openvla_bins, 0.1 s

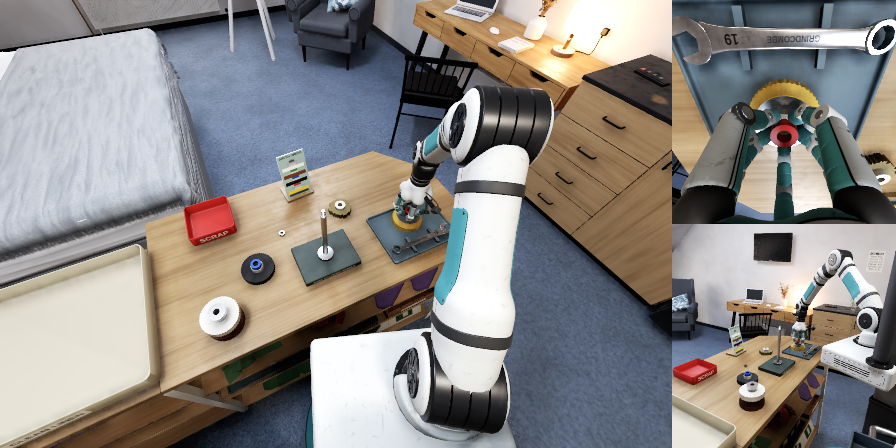R 251 -43 976, 0 59 81, -87 -41 29, 26, tips 0 -21 146, 20 -6 146, 13 17 147, -12 17 147, -19 -6 146. Base. Head -5 54. Camera 821, 0 -59 -81

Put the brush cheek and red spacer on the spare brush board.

128 128 128 128 128 128 18 128 125 130 131 127 130 130 132 130 126 131 130 125 126 130 128 128 128 128 128
